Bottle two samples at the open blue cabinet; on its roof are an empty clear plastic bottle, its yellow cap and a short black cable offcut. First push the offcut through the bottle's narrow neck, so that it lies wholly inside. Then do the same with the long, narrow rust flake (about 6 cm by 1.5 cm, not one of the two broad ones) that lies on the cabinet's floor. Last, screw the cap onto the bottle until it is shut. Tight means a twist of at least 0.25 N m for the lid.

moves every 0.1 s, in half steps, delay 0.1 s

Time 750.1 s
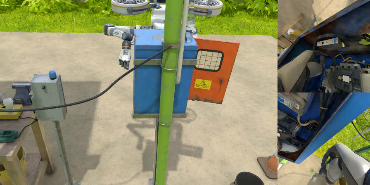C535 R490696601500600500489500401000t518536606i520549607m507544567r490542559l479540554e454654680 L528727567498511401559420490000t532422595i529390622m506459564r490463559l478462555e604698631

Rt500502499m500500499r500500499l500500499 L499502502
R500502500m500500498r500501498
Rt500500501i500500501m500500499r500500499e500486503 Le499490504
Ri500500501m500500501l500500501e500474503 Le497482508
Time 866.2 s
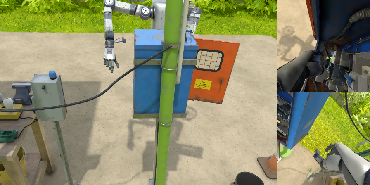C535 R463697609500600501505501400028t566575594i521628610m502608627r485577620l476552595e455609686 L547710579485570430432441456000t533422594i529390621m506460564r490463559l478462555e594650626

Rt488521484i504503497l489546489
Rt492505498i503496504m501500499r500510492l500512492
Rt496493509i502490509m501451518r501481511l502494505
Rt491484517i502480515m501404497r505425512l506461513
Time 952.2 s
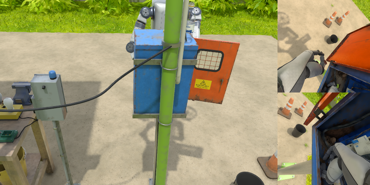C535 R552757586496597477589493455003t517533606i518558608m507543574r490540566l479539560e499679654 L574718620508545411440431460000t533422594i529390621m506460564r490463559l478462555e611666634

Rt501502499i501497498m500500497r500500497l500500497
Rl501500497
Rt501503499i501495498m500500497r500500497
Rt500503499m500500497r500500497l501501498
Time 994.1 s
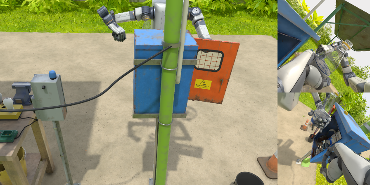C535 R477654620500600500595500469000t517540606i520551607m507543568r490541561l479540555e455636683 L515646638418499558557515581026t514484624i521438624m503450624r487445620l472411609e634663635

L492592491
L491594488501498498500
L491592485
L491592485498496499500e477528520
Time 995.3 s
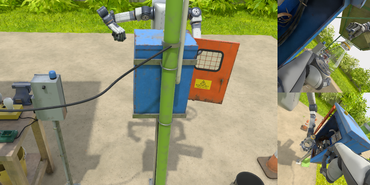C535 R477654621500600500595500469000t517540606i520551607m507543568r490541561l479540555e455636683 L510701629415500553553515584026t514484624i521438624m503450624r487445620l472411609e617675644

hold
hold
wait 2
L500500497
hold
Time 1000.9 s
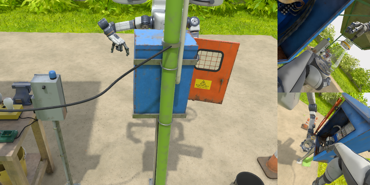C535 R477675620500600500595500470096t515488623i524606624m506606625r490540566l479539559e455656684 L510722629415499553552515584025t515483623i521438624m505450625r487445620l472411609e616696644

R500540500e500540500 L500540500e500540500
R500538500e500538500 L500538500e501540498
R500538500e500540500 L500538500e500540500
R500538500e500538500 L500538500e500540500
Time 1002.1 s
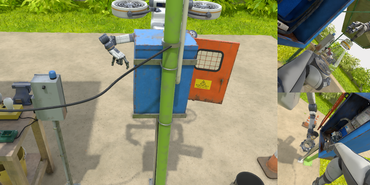C535 R477703620500600500595500469096t515488623i524606624m506606625r490540566l479539559e455683684 L510749629415499553552515584025t515483623i521438624m505450625r487445620l472411609e615722644

R500538500e500540500 L500538500e501540498
R500542500e500542500 L500542500e500542500
R500542500e500542500 L500542500e500542500
R500544500e500542500 L500544500e499542502
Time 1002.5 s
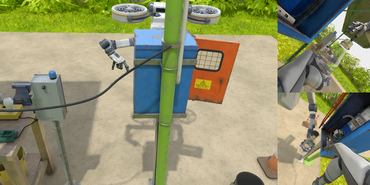C535 R477711621500600500595500469096t515488623i524606624m506606625r490540566l479539559e455692684 L510757629415499553552515584025t515483623i521438624m505450625r487445620l472411609e616732644

R500540500e500540500 L500540500e500540500
R500538500e500540500 L500538500e500540500
R500538500e500538500 L500538500e501540498
R500540500e500540500 L500540500e500540500
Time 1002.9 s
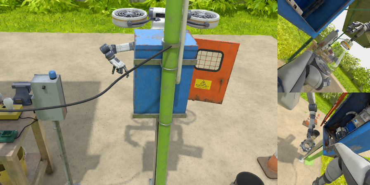C535 R477720620500600500595500469096t515488623i524606624m506606625r490540566l479539559e455700684 L510767629415499553552515584025t515483623i521438624m505450625r487445620l472411609e616740644

R500540500e500540500 L500540500e500540500
R500540500e500540500 L500540500e500540500
R500540500e500540500 L500540500e500540500
R500540500e500540500 L500540500e500540500
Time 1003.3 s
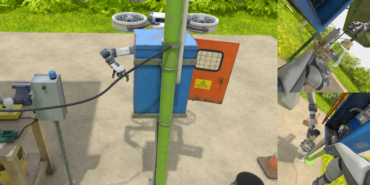C535 R477729620500600500595500470096t515488623i524606624m506606625r490540566l479539559e455709684 L510776629415499553552515584025t515483623i521438624m505450625r487445620l472411609e616749644

R500540500e500540500 L500538500e500540500
R500538500e500538500 L500538500e501538498
R500538500e500540500 L500540500e501540498
R500540500e500542500 L500542500e500542500
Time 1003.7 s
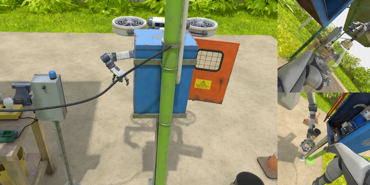C535 R477738620500600500595500469096t515488623i524606624m506606625r490540566l479539559e455718684 L510785629415499553552515584025t515483623i521438624m505450625r487445620l472411609e616758644

R500542500e500542500 L501542498e500542500
R500542500e500542500 L501542498e500542500
R500542500e500542500 L500540500e500542500
R500538500e500540500 L500538500e501540498
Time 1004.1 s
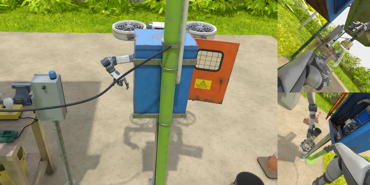C535 R477746620500600500595500469096t515488623i524606624m506606625r490540566l479539559e455727684 L510793629415499553552515584025t515483623i521438624m505450625r487445620l472411609e616767644

R500534500e498538499 L500534500e504540498
R500526500e500532497 L500526500e507536498
R500520500e498524499 L500520500e504526498
R500514500e500514500 L500514500e501514498
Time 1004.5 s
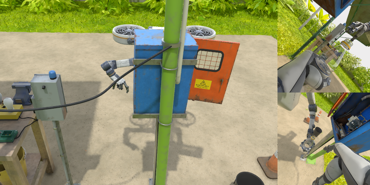C535 R477753620500600500595500469096t515488623i524606624m506606625r490540566l479539559e455734684 L510800629415499553552514584025t515483623i521438624m505450625r487445620l472411609e617775644

hold
hold
Lm500507496
hold
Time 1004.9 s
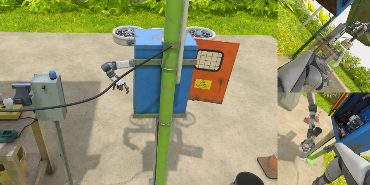C535 R477754620500600500595500469096t515488623i524606624m506606625r490540566l479539559e455735684 L510801629415499553552515584025t515483623i521438624m505450625r487445620l472411609e617775644

hold
hold
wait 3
R500504500 L500502500
R500508500e500508500 L500508500e500508500
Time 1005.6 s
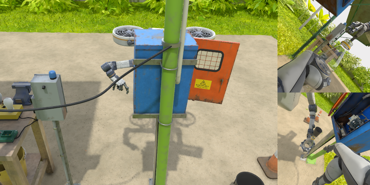C535 R477755620500600500595500469096t515488623i524606624m506606625r490540566l479539559e455735684 L510801629415499553552515584024t515483623i521438624m505450624r487445620l472411609e617775644

R500514500e500516500 L500516500e500516500
R500520500e500522500 L500522500e500522500
R500526500e500528500 L500526500e500528500
R500534500e500534500 L500532500e500534500
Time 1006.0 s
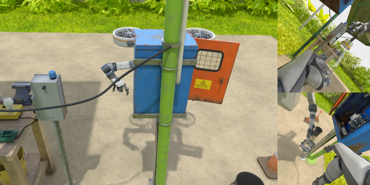C535 R477759620500600500595500469096t515488623i524606624m506606625r490540566l479539559e455740684 L510806629415499553552515584024t515483623i521438624m505450624r487445620l472411609e617780644

R500538500e500538500 L498538499e500538500
R500544500e500542500 L500544500t500488499i500505499m500506498e497542500
R500550500e500544503 L500548500e496542502
R500548500e500544503 L500548500e496542502
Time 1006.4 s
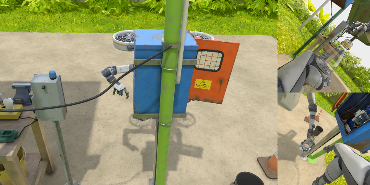C535 R477768620500600500595500470096t515488623i524606624m506606625r490540566l479539559e455749684 L510815629415499553552515584025t515483623i521438624m504450625r487445620l472411609e616789644

R500546500e502544501 L500546500e497542500
R500540500e500540500 L500542500e500540500
R500542500e500542500 L500542500e500542500
R500542500e500542500 L500542500e500542500
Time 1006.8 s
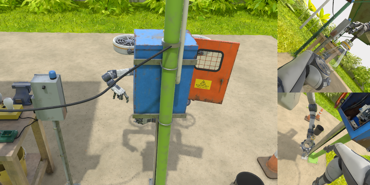C535 R477779620500600500595500470096t515488623i524606624m506606625r490540566l479539559e455758684 L510826629415499553552515584025t515483623i521438624m504450625r487445620l472411609e615798644

R500542500e500542500 L500542500e500542500
R500542500e500542500 L500542500e500542500
R500540500e500540500 L500540500e503542500
R500540500e500540500 L500540500e503542500
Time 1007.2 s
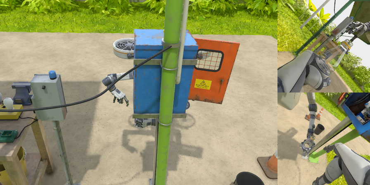C535 R477789620500600500595500470096t515488623i524606624m506606625r490540566l479539559e455767684 L510835629415499553552515584025t515483623i521438624m504450625r487445620l472411609e616807644

R500542500e500544500 L501542498e500542500
R500542500e500542500 L501542498e500540500
R500538500e500540500 L500540500e500540500
R500542500e500540500 L499542502e500540500
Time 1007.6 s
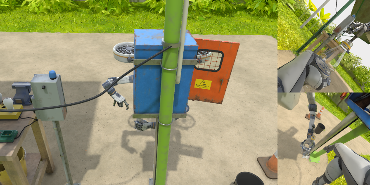C535 R477797621500600500595500469096t515488623i524606624m506606625r490540566l479539559e455777684 L510844629415499553552515584025t515483623i521438624m504450625r487445620l472411609e616816644

R500542500e500542500 L500542500e500542500
R500540500e500542500 L500540500e501542498
R500542500e500542500 L500542500e500542500
R500542500e500540500 L500540500e500540500
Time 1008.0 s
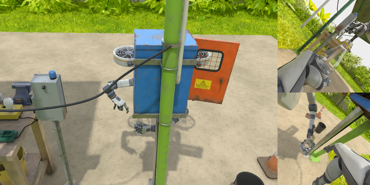C535 R477807620500600500595500470096t515488623i524606624m506606625r490540566l479539559e455786684 L510854629415499553552515584025t515483623i521438624m504450625r487445620l472411609e615826644

R500540500e500540500 L500540500e500540500
R500538500e500540500 L500538500e503540500
R500540500e500542500 L500542500e500542500
R500540500e500542500 L500542500e500542500
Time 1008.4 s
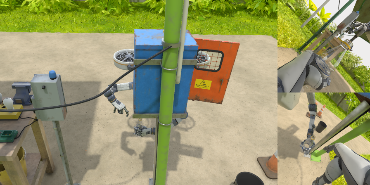C535 R477816620500600500595500469096t515488623i524606624m506606625r490540566l479539559e455795684 L510863629415499553552515584025t515483623i521438624m504450625r487445620l472411609e616835644

R500542500e500542500 L500542500e500542500
R500544500e500542500 L500542500e500542500
R500546500e500544500 L500544500t501488499m500507496e500542500
R500540500e500542500 L500540500e501540498
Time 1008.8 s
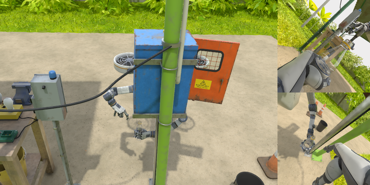C535 R477824620500600500595500470096t515488623i524606624m506606625r490540566l479539559e455804684 L510871629415499553552514584025t515484623i521438624m504450625r487445620l472411609e615844644

R500538500e500540500 L500538500e501540498
R500538500e500540500 L500538500e502540501
R500540500e500540500 L500540500e502540501
R500540500e500540500 L500542500e500540500
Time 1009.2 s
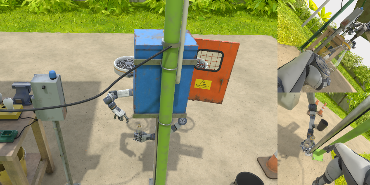C535 R477833620500600500595500469096t515488623i524606624m506606625r490540566l479539559e455813684 L510880629415499553552514584024t515484623i521438624m503451624r487445620l472411609e616853644

R500542500e500540500 L500542500e500542500
R500542500e500542500 L500542500e500542500
R500542500e500542500 L500542500e500542500
R500540500e500542500 L500540500e500540500
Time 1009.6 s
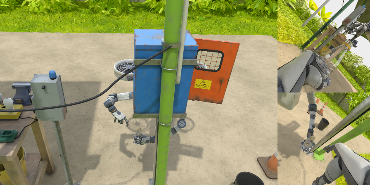C535 R477842620500600500595500470096t515488623i524606624m506606625r490540566l479539559e455822684 L510889629415499553552514584024t515484623i521438624m503451624r487445620l472411609e616862644

R500538500e500540500 L500538500e500540500
R500538500e500538500 L500538500e501540498
R500534500e498536499 L500534500e504538498
R500528500e500536497 L500528500e507538498
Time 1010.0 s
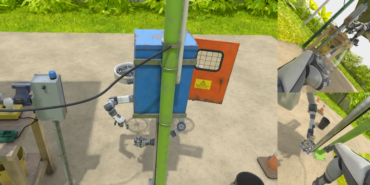C535 R477851620500600500595500469096t515488623i524606624m506606625r490540566l479539559e455831684 L510898629415499553552514584024t515484623i521438624m503451624r487445620l472411609e616871644

R500522500e500528497 L501522498e504528498
R500516500e500516500 L501516498e501516498
R500510500e499508502 L500508500e500508500
Le499504502
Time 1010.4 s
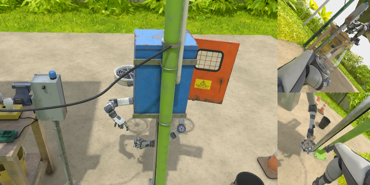C535 R477854620500600500595500469096t515488623i524606624m506606625r490540566l479539559e455835684 L510901629415499553552515584024t515484623i521438624m503451624r487445620l472411609e617875644

hold
hold
L499502502
hold
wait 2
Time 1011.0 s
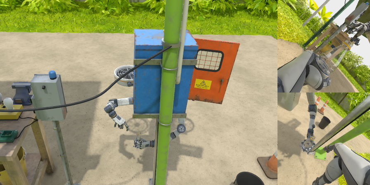C535 R477854620500600500595500469096t515488623i524606624m506606625r490540566l479539559e455835684 L510901629415499553552515584024t515484623i521438624m503451624r487445620l472411609e617875644

hold
R500502500
R500508500e500510500 L500508500e501508498
R500522500e500522500 L500522500e501522498
R500536500e500536500 L500536500e500536500
R500546500e502544501 L500546500t500488499m501505498e496542502
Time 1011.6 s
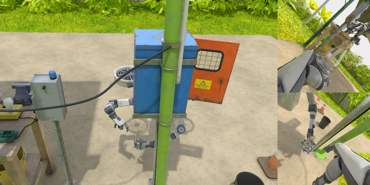C535 R477859620500600500595500469096t515488623i524606624m506606625r490540566l479539559e455840684 L510906629415499553552515584024t515484623i521438624m503451624r487445620l472411609e616880644

R500552500e502546504 L500552500e492542504
R500544500e500540503 L500544500e497540500
R500542500e500540500 L500542500e500540500
R500540500e500540500 L501540498e500540500
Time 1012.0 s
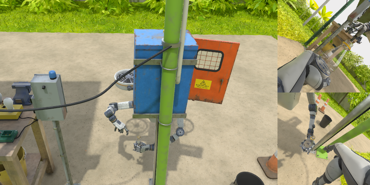C535 R477870620500600500595500470096t515488623i524606624m506606625r490540566l479539559e455849684 L510917629415499553552515584025t514483623i521438624m503450625r487445620l472411609e616889644

R500538500e500540500 L500538500e500540500
R500536500e500538500 L500538500e501540498
R500540500e500540500 L500540500e501540498
R500542500e500542500 L501540498e500540500
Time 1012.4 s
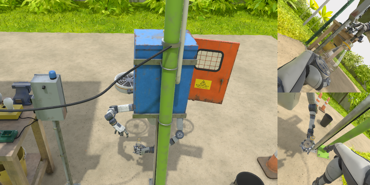C535 R477878621500600500595500470096t515488623i524606624m506606625r490540566l479539559e455858684 L510925629415499553552515584025t514484623i521438624m503450625r487445620l472411609e616898644

R500534500e500538497 L500534500e504538498
R500520500e498528496 L500522500e508532496
hold
hold
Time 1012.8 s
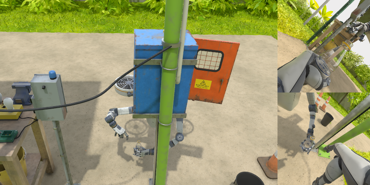C535 R477883621500600500595500469096t515488623i524606624m506606625r490540566l479539559e455864684 L510930629415499553552514584025t514484623i521438624m503450625r487445620l472411609e617904644

Lm501506497
hold
hold
hold
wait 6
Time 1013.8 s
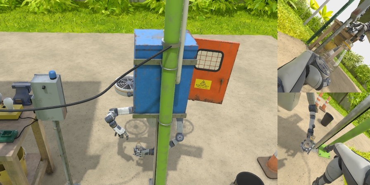C535 R477883620500600500595500469096t515488623i524606624m506606625r490540566l479539559e455864684 L510930629415499553552515584025t514484623i521438624m504450625r487445620l472411609e617904644

hold
hold
hold
hold
hold
hold
hold
hold
hold
hold
hold
hold
hold
hold
hold
Lt502488499m501507497
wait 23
Lt500488499m501507496
hold
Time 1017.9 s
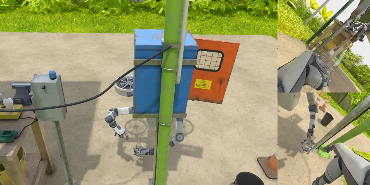C535 R477883620500600500595500469096t515488623i524606624m506606625r490540566l479539559e455864684 L510930629415499553552515584025t515484623i521438624m504450625r487445620l472411609e617904644

hold
hold
hold
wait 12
R504502501t500502501i500499500m500498500
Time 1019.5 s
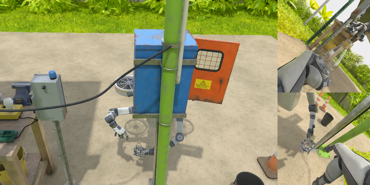C535 R477883621500600500595500469096t515488623i524606624m506606625r490540566l479539559e455864684 L510930629415499553552515584024t515484623i521438624m504451624r487445620l472411609e617904644

R529506505t500518501i500488501m500487500
R555510510i500487501
R576512514500498500500t500514500i500486500m500487500
R589512516t500505500i500488500m500488500
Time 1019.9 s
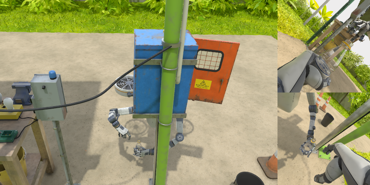C535 R488885622500600500595500470073t516505624i524592625m506593625r490540566l479539559e456866685 L510930629415499553552515584024t515484623i521438624m504451624r487445620l472411609e617904644

R596512517501498498500t500505500i500499500m500498500
R593514517t500511500i500498500m500497500r500500498l500500498e498492499
R589516516498498499500t500503500i500499500r500500499l500500501e496484499
R582518516t500504500i500494500m500496500r500500499l500500499e496482492
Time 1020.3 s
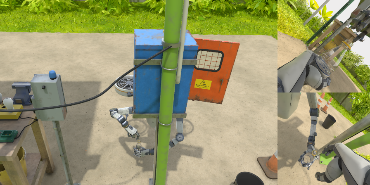C535 R508888626499600500596500471060t515513624i523588625m506588625r490540565l479539559e455865685 L510930629415499553552515584024t515484623i521438624m504451624r487445620l472411609e617904644

R561524512501498498500t500499500i500499500m500499500r500500501l500500501e496490492
R542528508t500498500i500498500m500497500e498492493
R522518502
R507506501
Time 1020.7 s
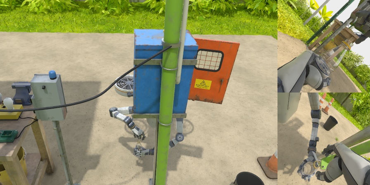C535 R518893629500600501596500472059t515511624i523585625m506585625r490540566l479539559e455862683 L510930629415499553552514584024t515484623i521438624m504451624r487445620l472411609e617904644

hold
hold
hold
R497516498t500505500i500495500m500495500
R497532498
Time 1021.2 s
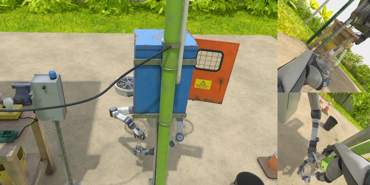C535 R518894628500600500596500472058t515511624i523583625m506583625r490540566l479539560e455863683 L510930629415499553552515584024t515484623i521438624m504451624r487445620l472411609e617904644

R497536498t500502500i500499500m501500500
R497532498t500506500i500498500m500498500r500500499l500500499
R498526499t500499500i501500500m501500500r500500501l501500500
R500520500t500504500i500497500m500497500r500500499l500500499
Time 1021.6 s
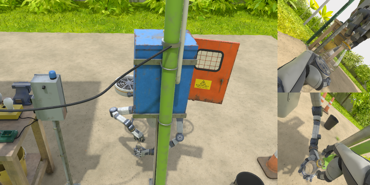C535 R517902628500600501596500472049t515516624i524580625m507580625r490540566l479539559e455864685 L510930629415499553552515584024t515484623i521438624m504451624r487445620l472411609e617904644

R500510500t499499500i500499500m500499500r500500501l500500501
hold
R500500500 Lt501488499m500506497
Rt500499500
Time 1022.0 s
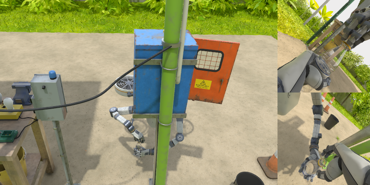C535 R517903628500600501596500472048t515515624i524579625m506579625r490540566l478539560e455865685 L510930629415499553552515584024t515484623i521438624m504451624r487445620l472411609e617904644

Rt500505500i500495500m500495500
hold
Ri500495500m500495500
Rt500504500i500495500m500495500
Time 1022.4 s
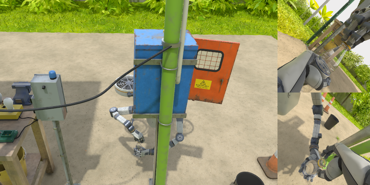C535 R517902628500600501596500472040t515520624i524574625m506574625r490540566l478539560e455865685 L510930629415499553552515584024t515484623i521438624m504451624r487445620l472411609e617904644

Rt500503500i500495500m500495500
Rt500504500i500495500m500495500
Rt500504500i500495500m500495500
Rt500504500i500495500m500495500
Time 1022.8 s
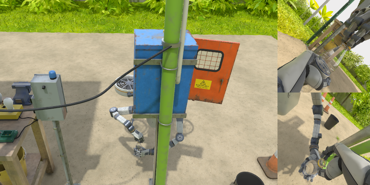C535 R517902628500600500596500472030t515524624i524568625m506568625r490540566l478539560e455865685 L510930629415499553552515584024t515484623i521438624m504451624r487445620l472411609e617904644

Rt500504500i500495500m500495500
Rt500504500i500495500m500495500
Rt500504500i500495500m500495500
Rt500502500i500495500m500501500
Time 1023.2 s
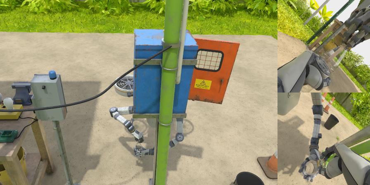C535 R517902628500600500596500472021t515527625i524562626m506563626r490540566l478539560e455865685 L510930629415499553552514584025t515484623i521438624m504451624r487445620l472411609e617904644

Rt500504499i500498499m500498499
Rt501512497i499495498m500494497r500500498l501500498
Rt501516495i499493497m500491496r500500497
Rm499492497l501500497
Rr500500497l501500497
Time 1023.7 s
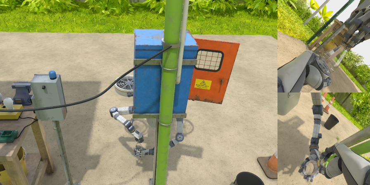C535 R517902628500600500596500472018t516529624i524561625m507563625r490540564l479539558e455865685 L510929629415499553552514584026t515484623i521437624m504450624r487445620l472411609e617904644

Rt501514496i498493498r500500497
Rr500500497l501500497
Rm500492497r500500497
hold
Rr500501497l500500498 Lt500490499i500505499m501504498
